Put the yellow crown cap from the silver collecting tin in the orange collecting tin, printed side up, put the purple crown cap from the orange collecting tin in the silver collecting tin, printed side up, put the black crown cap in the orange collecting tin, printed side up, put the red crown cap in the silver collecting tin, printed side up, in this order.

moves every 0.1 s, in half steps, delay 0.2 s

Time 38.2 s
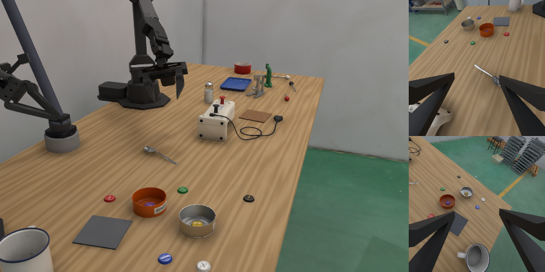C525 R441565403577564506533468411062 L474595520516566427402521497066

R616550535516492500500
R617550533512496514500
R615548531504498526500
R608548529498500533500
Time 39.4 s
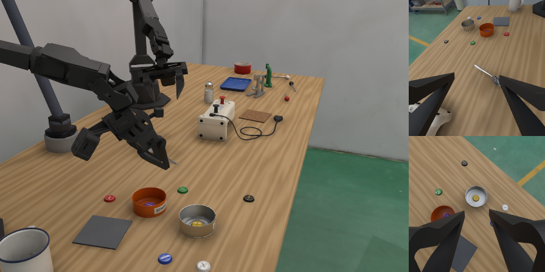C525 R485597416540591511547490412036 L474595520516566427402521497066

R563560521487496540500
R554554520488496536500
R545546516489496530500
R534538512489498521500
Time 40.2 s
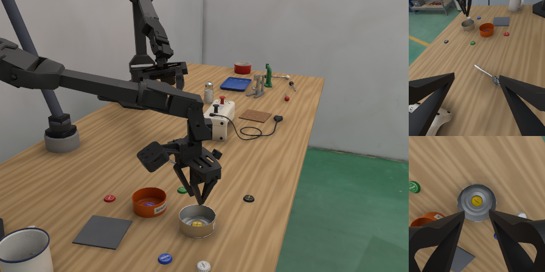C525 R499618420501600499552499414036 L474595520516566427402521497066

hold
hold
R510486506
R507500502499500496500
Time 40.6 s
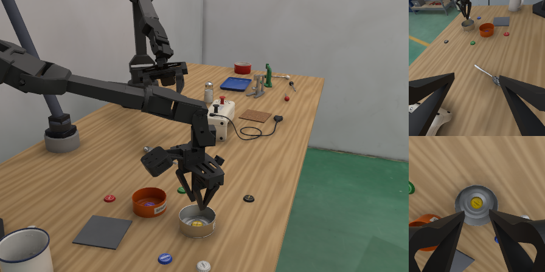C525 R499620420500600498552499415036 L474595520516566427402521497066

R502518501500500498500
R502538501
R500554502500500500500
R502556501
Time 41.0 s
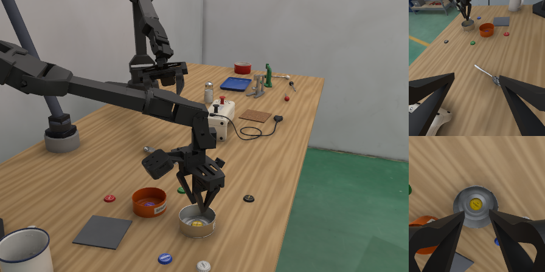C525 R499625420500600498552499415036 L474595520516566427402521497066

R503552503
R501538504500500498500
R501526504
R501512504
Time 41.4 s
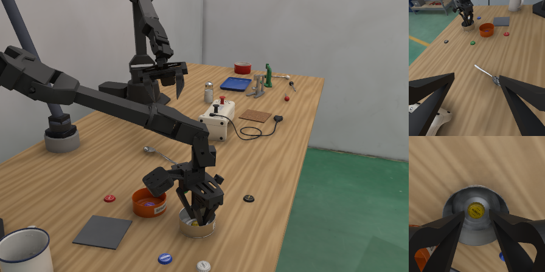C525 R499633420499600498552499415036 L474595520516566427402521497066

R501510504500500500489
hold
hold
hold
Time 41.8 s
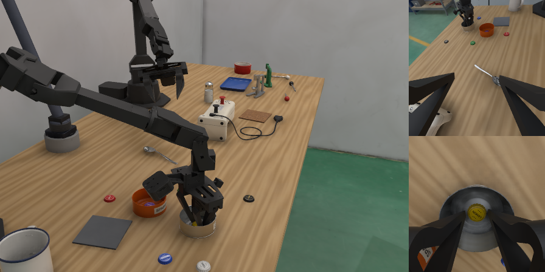C525 R499634420500600498552499415028 L474595520516566427402521497066

hold
R500510500498502500496
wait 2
R509470502501500494500
R514430505501500489500
R509396510
R498370517500498490500
R464376530497494495500
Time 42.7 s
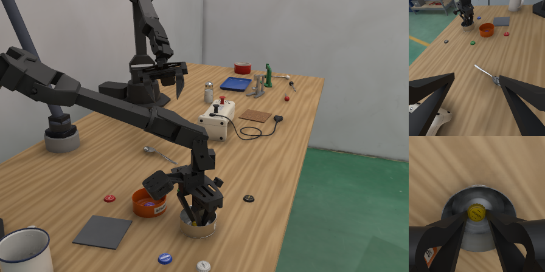C525 R499631420499600498552499415028 L474595520516566427402521497066

R424402543495490503500
R396428555492486508500
R387448559490486511500
R396462553492486508500
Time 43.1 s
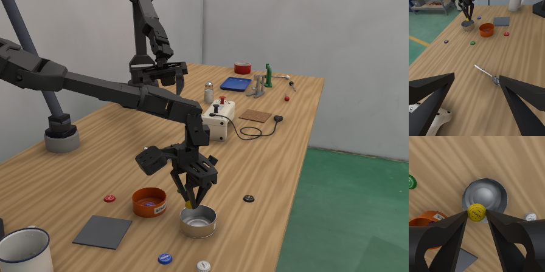C525 R492619424497600495555498416028 L474595520516566427402521497066

R408474545493488506500
R426486535495490503500
R445494526496492501500
R466498519
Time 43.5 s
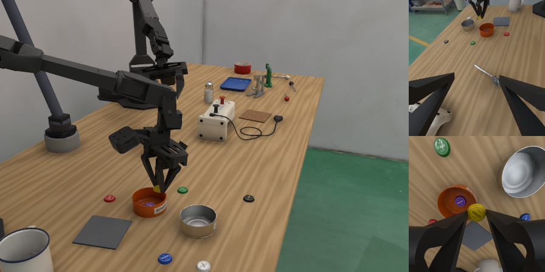C525 R475617432489599490561498421028 L474595520516566427402521497066

R484496512
R496492507
R501486504501500494500
hold
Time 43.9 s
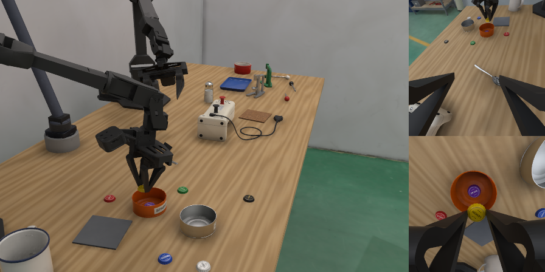C525 R468620434487598487563498423028 L474595520516566427402521497066

hold
R499504502500500498500
R497526503497500503500
R495548503495500505500
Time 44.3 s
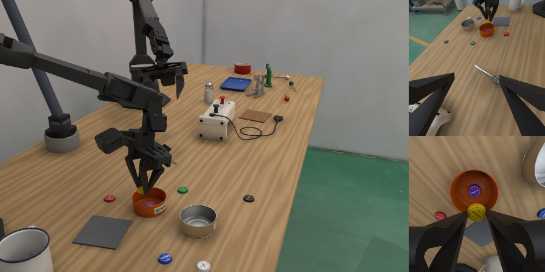C525 R468620434487598487563498423028 L474595520516566427402521497066

R497558505
R499548504499498502500
R501532504500498500510
R501516504500498498506
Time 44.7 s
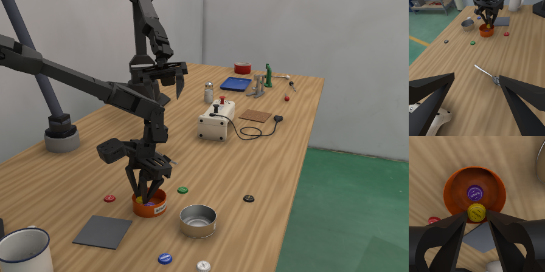C525 R467630434484598485563498423028 L474595520516566427402521497066

hold
hold
hold
hold
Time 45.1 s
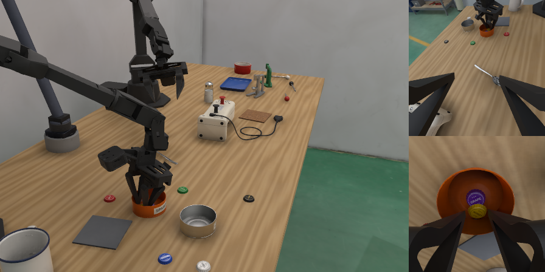C525 R467632434484598485564498423034 L474595520516566427402521497066

R507484504504500493500
R512474505509500487500
R516470508513500485500
R518466508514500480500
R520470507516500480500
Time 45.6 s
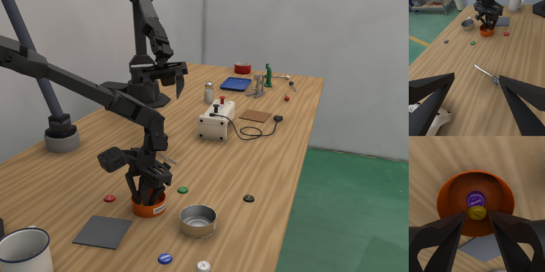C525 R468631435488598488564498423034 L474595520516566427402521497066

R518474508514500480500
R518478508514500480500
R518482506514500482500
R516496506
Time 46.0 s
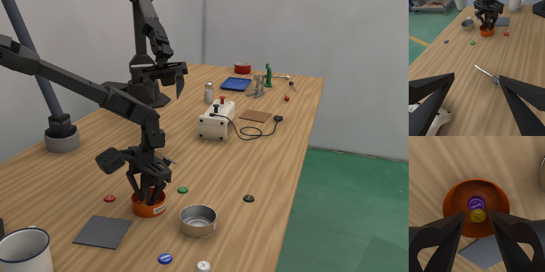C525 R470630436494600493564498423034 L474595520516566427402521497066

R514512505510502489500
R509520504507500494500
R505524503503500497500
R504518499
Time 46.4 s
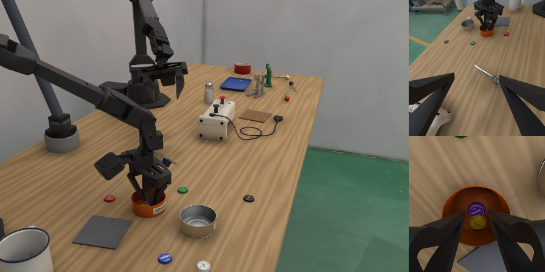C525 R471633437499600498564499423034 L474595520516566427402521497066

hold
R501510498500500500491
hold
hold
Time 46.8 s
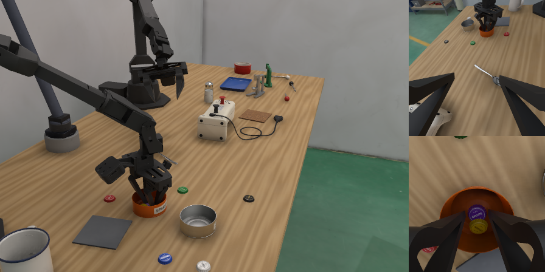C525 R471634437500600499564499423031 L474595520516566427402521497066

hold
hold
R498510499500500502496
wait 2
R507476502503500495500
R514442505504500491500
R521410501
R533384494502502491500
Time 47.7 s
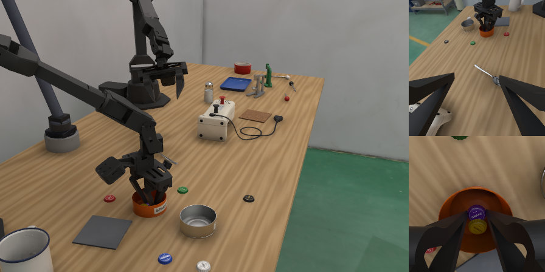C525 R472634437500600499564499423028 L474595520516566427402521497066

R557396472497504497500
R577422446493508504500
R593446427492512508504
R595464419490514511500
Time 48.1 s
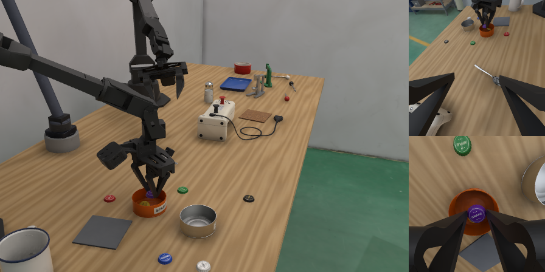C525 R475621436500600498563499423029 L474595520516566427402521497066

R592474424492512508500
R584480432493510506506
R569490446495508503500
R555498457497506503500
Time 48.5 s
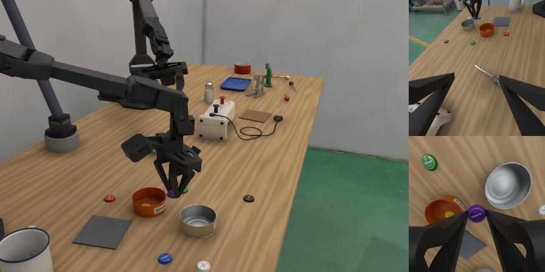C525 R491618423492599492557499418028 L474595520516566427402521497066

R539502474
R527502485
hold
hold
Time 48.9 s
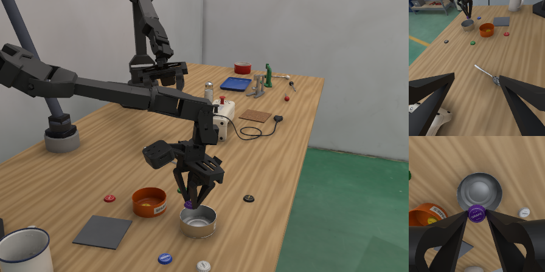C525 R497621418488599491555499416028 L474595520516566427402521497066

hold
hold
R506496499499500496500
R500512502498500500500
R497530505497500503500
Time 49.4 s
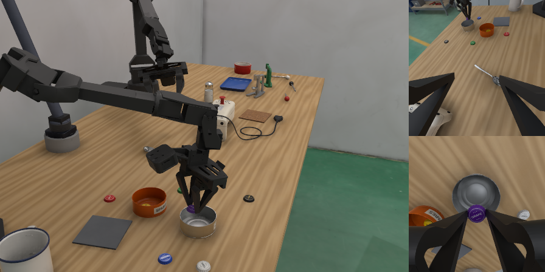C525 R497621418488599491555499417028 L474595520516566427402521497066

R497546505
R499546506496500501500
R501540506
R501528506
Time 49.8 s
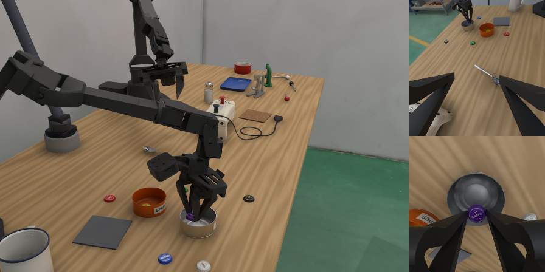C525 R496630418485598489555499416028 L474595520516566427402521497066

R501516506500500498510
R503504505500500498506
hold
R503496505500500498497
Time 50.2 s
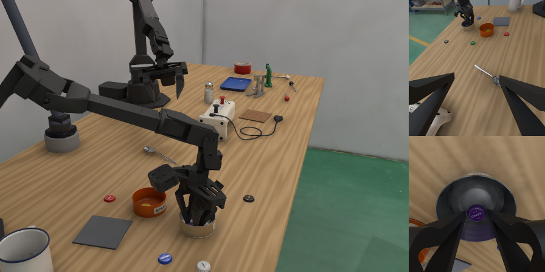C525 R496633418485598489555499416034 L474595520516566427402521497066

hold
hold
R508462506501500494500
R512428507501500489500
R520398516505496486500
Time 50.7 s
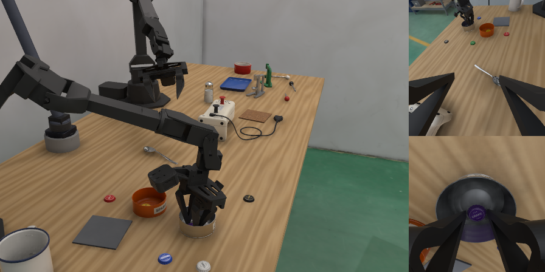C525 R496633418485598488555499416032 L474595520516566427402521497066

R535374526507492480503
R545386538514484474500
R549412548519476469500
R554434551524472463500
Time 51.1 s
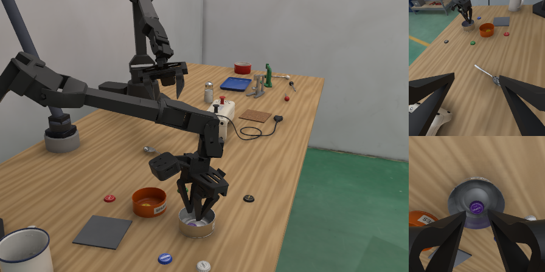C525 R499623420488599491557499418034 L474595520516566427402521497066

R562444551527472460500
R565458548529472460500
R566472543530472464500
R570476540531474466503
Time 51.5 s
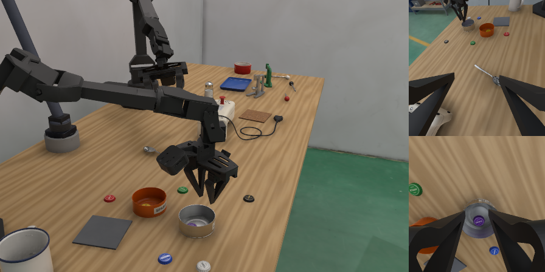C525 R506620428504600504569500428034 L475595520516566427402521497066

R569480537531474468500
R569484537534474469500
R568484541535474469500
R566482543536474470500
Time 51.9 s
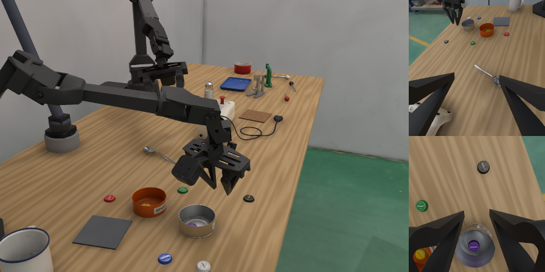C525 R516620436517595525582500442037 L475595520516566427402521497066

R564484544536474472500
R562484544537474474500
R560488543537474476500
R555490538536476479500
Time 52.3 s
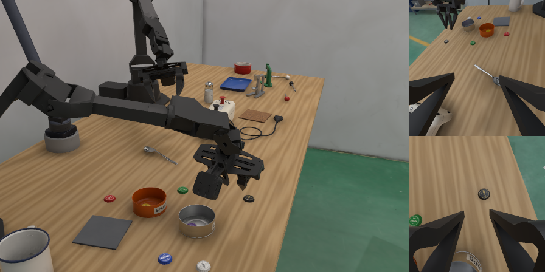C525 R524622443522586545590500456037 L475595520516566427402521497066

R549494531533478482500
R541502523525484486500
R533508517517492487500
R525508508
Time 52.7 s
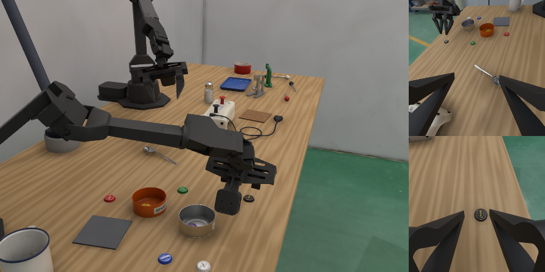C525 R530626449521576561595500467037 L475595520516566427402521497066

R520500505
hold
R515480501502500493500
R512474499
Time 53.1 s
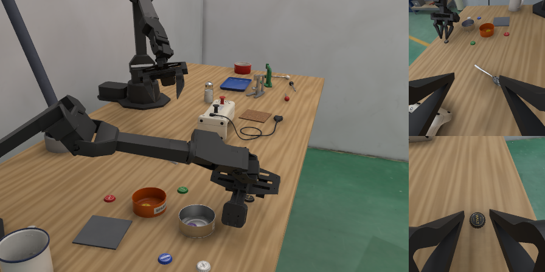C525 R532631450521575563595500468037 L475595520516566427402521497066

hold
hold
R509468502502500491500
R507470504501500489500
R503494503501500494500
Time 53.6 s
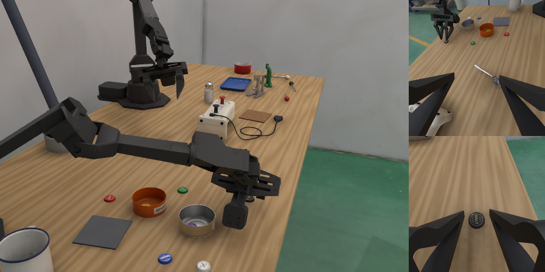C525 R532631450521575563595500468037 L475595520516566427402521497066

R497512505501500498500
R499508504
R499502506
hold
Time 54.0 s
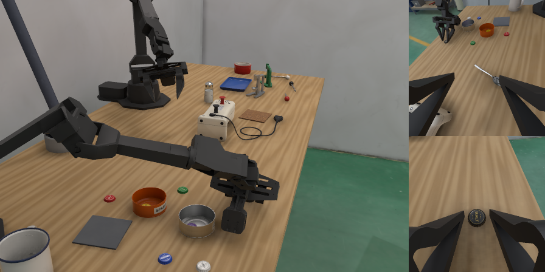C525 R531634449521575563595500468037 L475595520516566427402521497066

hold
R501496506500498498490
hold
hold
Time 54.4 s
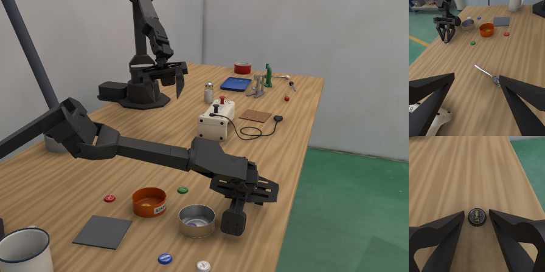C525 R531634449522574564595500468029 L475595520516566427402521497066

hold
R499496506500498498493
hold
hold
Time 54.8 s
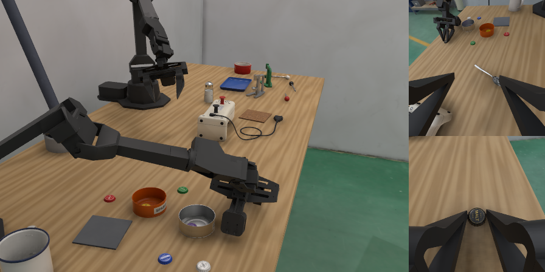C525 R531634449522574564595500468027 L475595520516566427402521497066

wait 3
R502460508501500496500
R502422510502500493500
R496388509502504493500
R485354508500508490500
R474330504497514488500
R459328502496516491500
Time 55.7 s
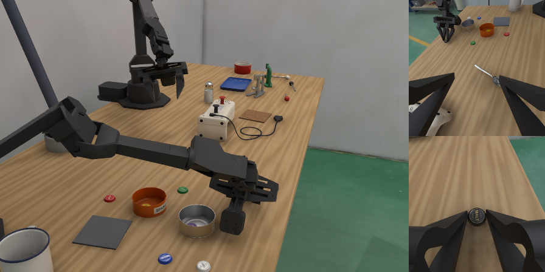C525 R530630449521574563594502466027 L475595520516566427402521497066

R444332497494518493500
R430342493494518493500
R415356490495516495500
R402372487495516495500
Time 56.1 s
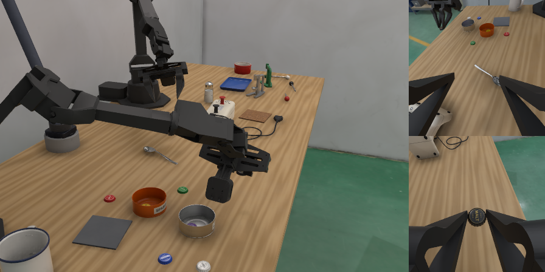C525 R523611448527576559591500458027 L475595520516566427402521497066

R389392486495518495500
R379412485495518495500
R374438484495518497500
R372462480493516498500
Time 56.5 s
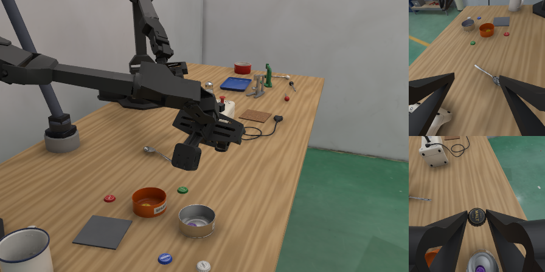C525 R506595445532579552585500448027 L475595520516566427402521497066

R373492480494516499500
R380520482496518499500
R396548487496518499500
R413570491498518499500
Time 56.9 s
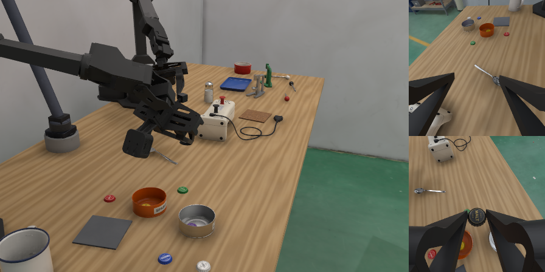C525 R485595441535582546580500440027 L475595520516566427402521497066

R435588494496514501500
R456594496497512503500
R475582498497508503500
R487570499496506501500
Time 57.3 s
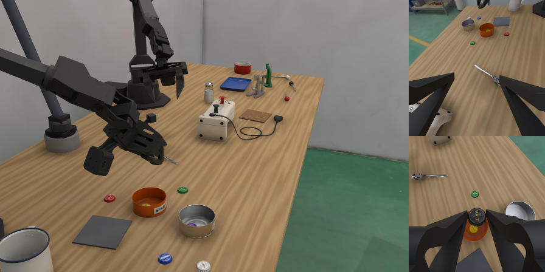C525 R473610438536584540574500433027 L475595520516566427402521497066

R494550501
R497532505500502498500
R499516506
hold
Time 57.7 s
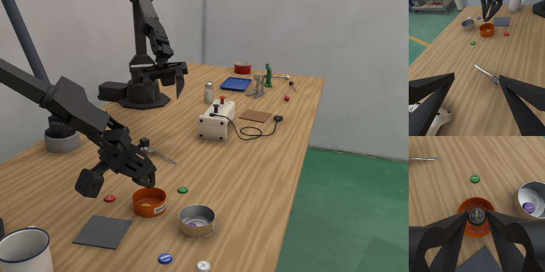C525 R471620438536585538572500431027 L475595520516566427402521497066

hold
hold
R514496513501498496500
R524502521503498495500
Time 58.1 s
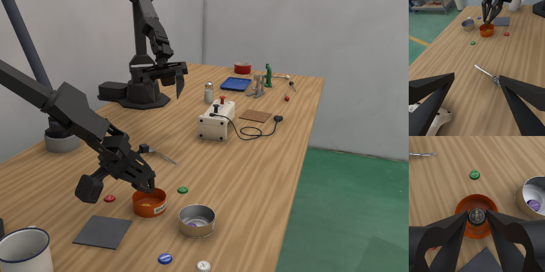C525 R471622438536585538572500430027 L475595520516566427402521497066

R534516531
R539526534
R534534531502500493500
R525532527
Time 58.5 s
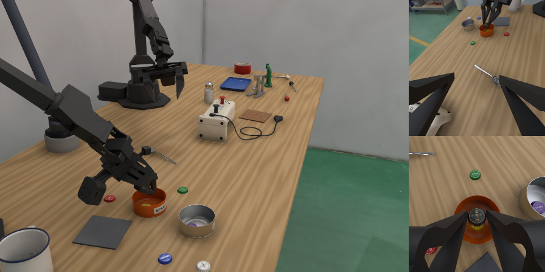C525 R473625440536585538572501431027 L475595520516566427402521497066

R515528517501500496500
R507522511501500498510
R503512505502500500506
hold
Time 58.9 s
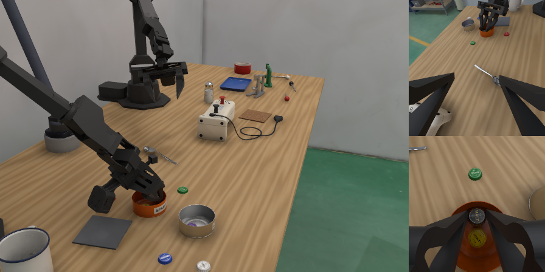C525 R476632443537585538572500431027 L475595520516566427402521497066

R501498504
hold
hold
R509468504501500496500
R514440505502500493500
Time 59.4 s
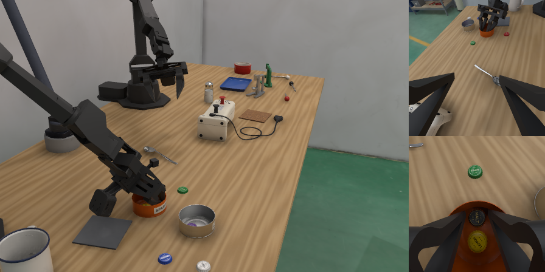C525 R476633443537585539572501431033 L475595520516566427402521497066

R505410503501498494500
R494390501497496495500
R467402502486492503500
R444428508474488513503
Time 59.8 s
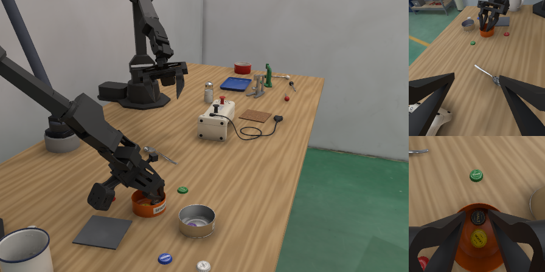C525 R474624443535586538571502430033 L475595520516566427402521497066

R427450514467484518500
R422466517464482521500
R421476515462482522500
R425486514462484522500
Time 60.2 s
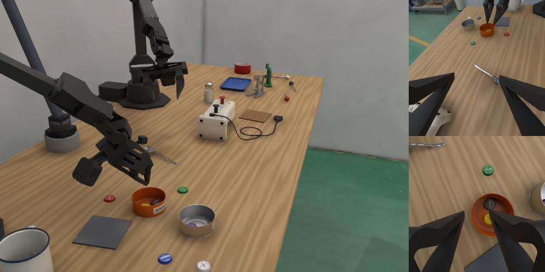C525 R463620444522594526575501434036 L475595520516566427402521497066

R434500514464486521500
R446514513469486518500
R459532508477490514500
R472544505484494510500
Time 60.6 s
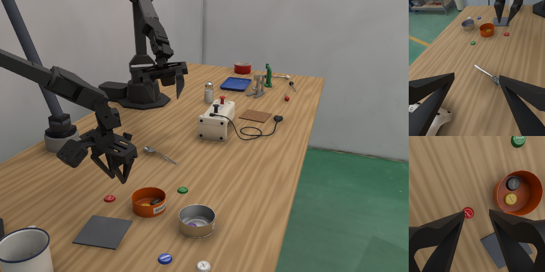C525 R450622445506600507580499440036 L475595520516566427402521497066

R484540502
R492532500
R498518500
hold
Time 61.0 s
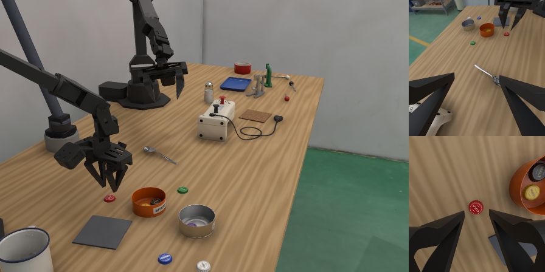C525 R446628445501600500582499442036 L475595520516566427402521497066

hold
hold
R501510504502498500500
R499524504
R499532504500496502500
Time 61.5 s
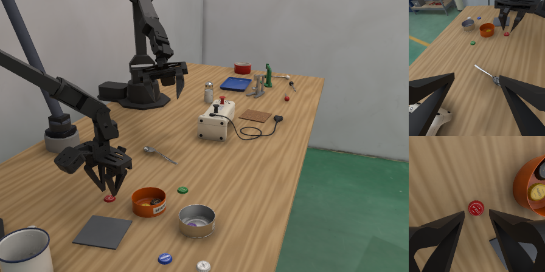C525 R446630445501600500582499442036 L475595520516566427402521497066

R499530502
R499520502
hold
R499510502502498500489
